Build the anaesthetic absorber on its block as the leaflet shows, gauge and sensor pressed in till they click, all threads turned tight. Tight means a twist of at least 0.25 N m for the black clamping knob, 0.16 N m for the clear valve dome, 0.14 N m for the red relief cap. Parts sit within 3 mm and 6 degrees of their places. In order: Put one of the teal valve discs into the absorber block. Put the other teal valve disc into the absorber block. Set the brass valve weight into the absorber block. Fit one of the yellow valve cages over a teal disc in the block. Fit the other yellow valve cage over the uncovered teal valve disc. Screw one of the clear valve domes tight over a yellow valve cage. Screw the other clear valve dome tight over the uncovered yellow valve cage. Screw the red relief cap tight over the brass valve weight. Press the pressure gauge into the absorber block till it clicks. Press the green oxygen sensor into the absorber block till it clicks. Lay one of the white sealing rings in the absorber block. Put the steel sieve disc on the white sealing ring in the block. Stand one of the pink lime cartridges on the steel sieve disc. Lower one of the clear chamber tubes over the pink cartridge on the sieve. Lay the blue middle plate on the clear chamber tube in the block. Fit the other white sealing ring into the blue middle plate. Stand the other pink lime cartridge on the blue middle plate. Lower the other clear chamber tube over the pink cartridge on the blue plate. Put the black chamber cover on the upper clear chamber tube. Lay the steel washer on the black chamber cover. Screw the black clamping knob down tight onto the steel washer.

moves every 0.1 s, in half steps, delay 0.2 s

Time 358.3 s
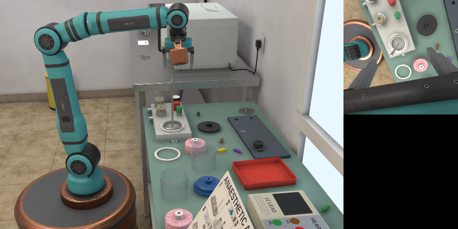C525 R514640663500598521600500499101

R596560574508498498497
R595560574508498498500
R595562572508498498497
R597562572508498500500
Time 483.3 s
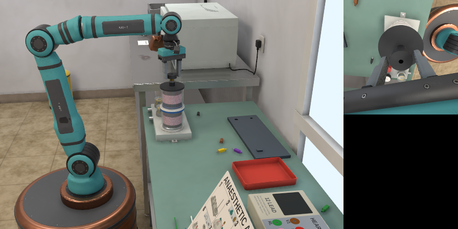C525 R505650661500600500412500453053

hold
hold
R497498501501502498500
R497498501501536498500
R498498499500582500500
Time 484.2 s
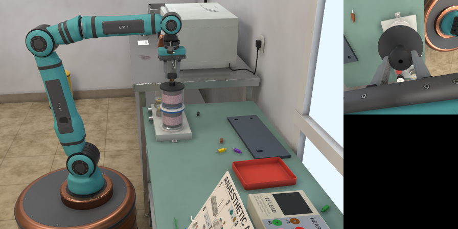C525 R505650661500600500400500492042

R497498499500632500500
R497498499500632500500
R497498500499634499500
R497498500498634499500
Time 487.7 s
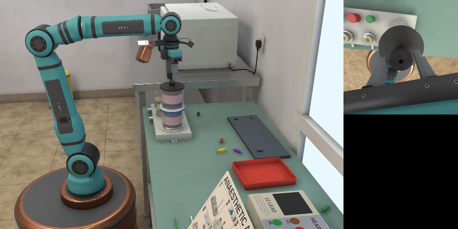C525 R505651661500600500544500410052

R497498500500366500500
R497498499500366500500
R498498501499368498500
R498498500500368498500
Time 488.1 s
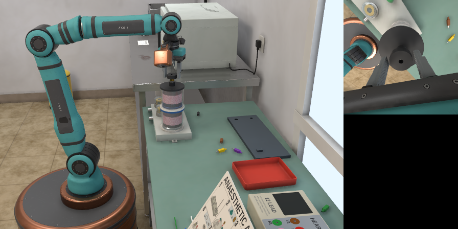C525 R505651661500600500598500480052

R498498500500368498500
R498498499500368500500
R497498501500368500500
R499498502500366500500
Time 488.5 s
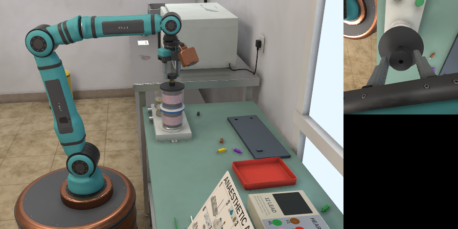C525 R505651661500600500587500549052

R498498501502366499500
R498498501502368499500
R498498499502368500500
R498498500500368500500
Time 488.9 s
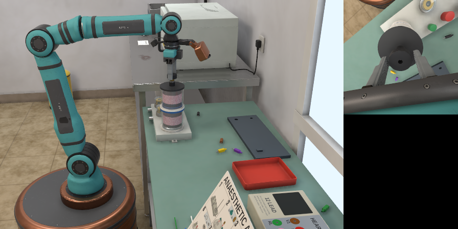C525 R505651661500600500522500597052

R498498500500366500500
R497498501500368500500
R497498501500368500500
R497498500500368500500
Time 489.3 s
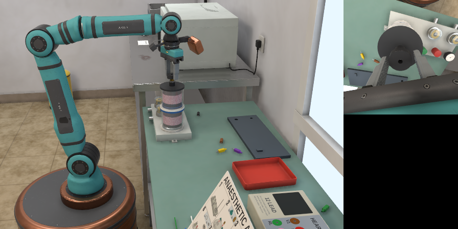C525 R505651661500600500444500583052

R497498499500366500500
R497498499501366502500
R498498500500370502500
R498498500500404502500
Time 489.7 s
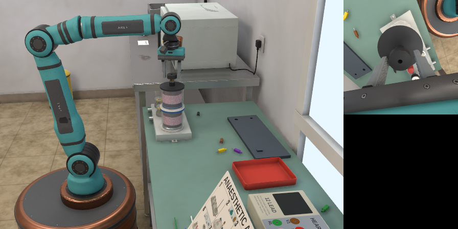C525 R505651661501600499400501505052

R498498499500450500500
hold
hold
hold
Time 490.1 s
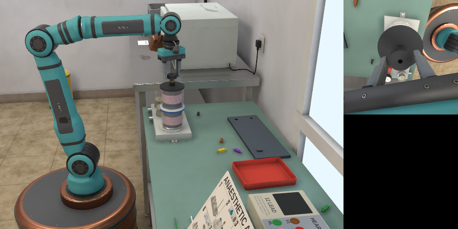C525 R505651661500600500411500454052

R499498502500500500486
hold
hold
hold
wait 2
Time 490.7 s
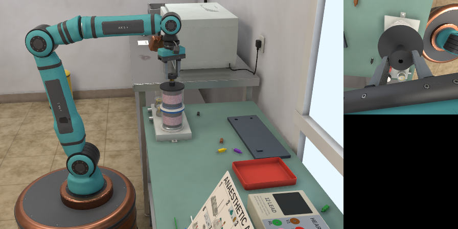C525 R505651661500600500411500453046

R498498499500504500500
R498498499500538500500
R498498499500582500500
R498498499500616500500
R498500499500628500500
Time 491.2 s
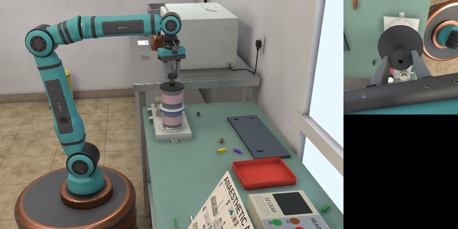C525 R505651661500600500406500465043

R498500500500632500500
R498500498500632500500
R497500499500632500500
R497500499500632500500
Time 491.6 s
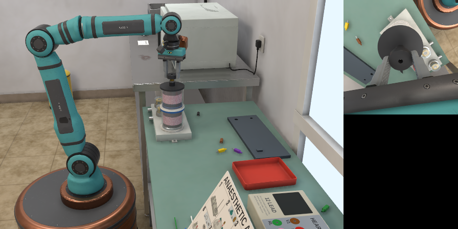C525 R505651661500600500409500542043

R496500498500634500500
R496500499500634500500
R496500500501634498500
R496500499500632498500
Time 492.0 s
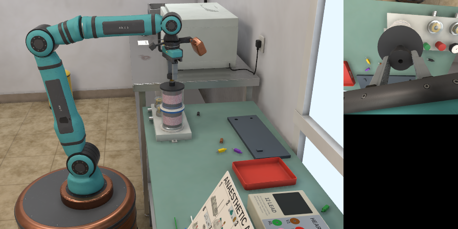C525 R505651661500600500459500591043

R496500500500632500500
R496500501500632500500
R496500500500634500500
R496500501500634500500
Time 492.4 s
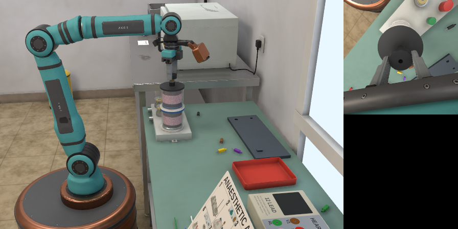C525 R505651661500600500539500592043

R496500502500634500500
R496500502500632500500
R496500501500632500500
R496500501500632500500
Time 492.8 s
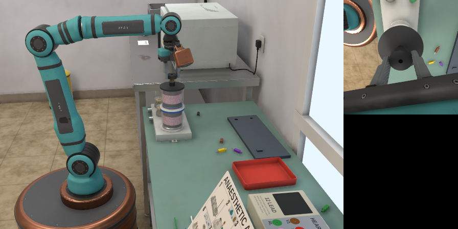C525 R505651661500600500597500523043

R496500502500632500500
R497500503500632500500
R496500502500634500500
R497500503500630500500
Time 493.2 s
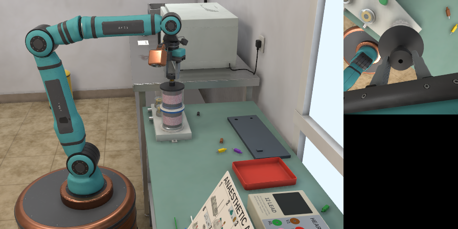C525 R505651661500600500583500445043

R499500502500596500500
R499500502500552500500
hold
hold
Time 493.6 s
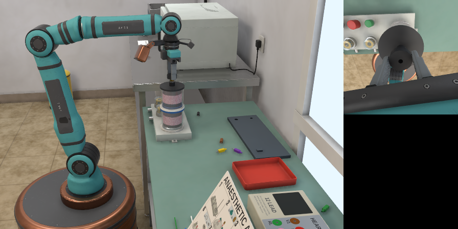C525 R505651661500600500528500404043

hold
R498498501
hold
hold
hold
R498498501500500500500
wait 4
R498498501500500500510
hold
hold
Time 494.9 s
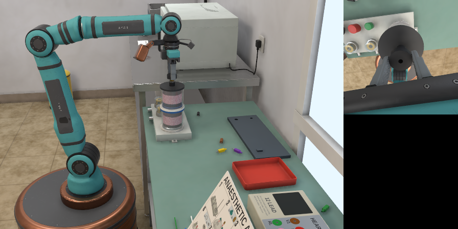C525 R505651661500600500524500403043

hold
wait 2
R498498500500478498500
R498500500500436498500
R498500499500396500500
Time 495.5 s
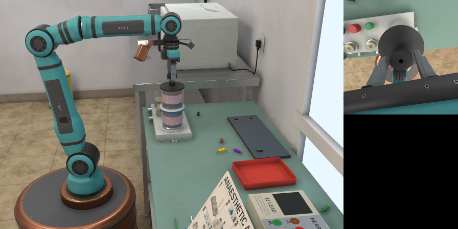C525 R505651661500600500524500403053

R498498499500374500500
R500498500500368500500
R497498500500366500500
R498498501499366498500
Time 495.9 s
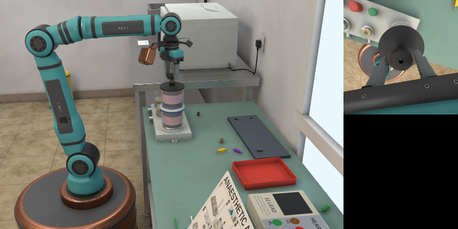C525 R505651661500600500569500428053

R498498501499366498500
R498498500500368498500
R498498500500368500500
R498498500500368500500
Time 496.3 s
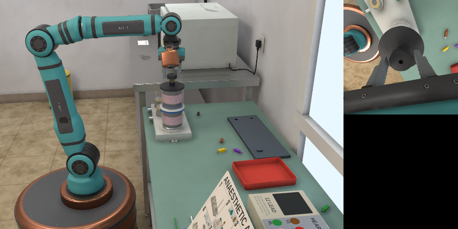C525 R505651661500600500600500492053

R498498499501368498500
R497498500501368498500
R497498500501366499500
R498498501500366500500
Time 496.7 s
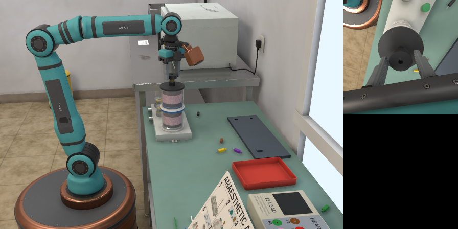C525 R505651661499600500566500575053

R498498501500368500500
R498498500500368500500
R498498500500368500500
R498498499501366498500
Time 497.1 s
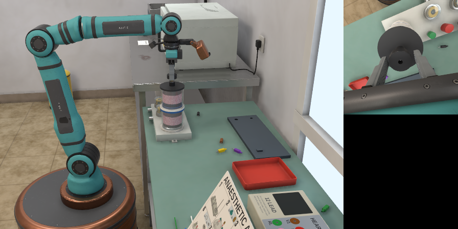C525 R505651661500600500490500599053

R498498499503368499500
R497498500502368501500
R497498500501368502500
R498498501500366500500
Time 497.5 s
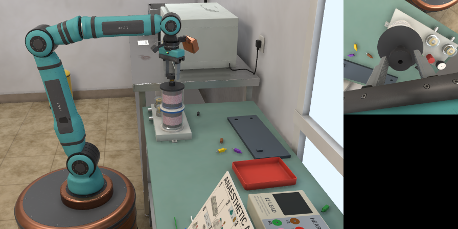C525 R505651661500600499427501568053

R498498500500366500500
R498498500500388500500
R498498500500432500500
hold
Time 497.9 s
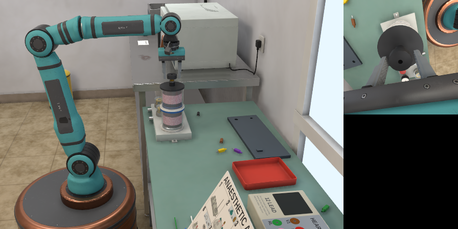C525 R505651661500600500402500482053

hold
hold
hold
R497498501500500500485
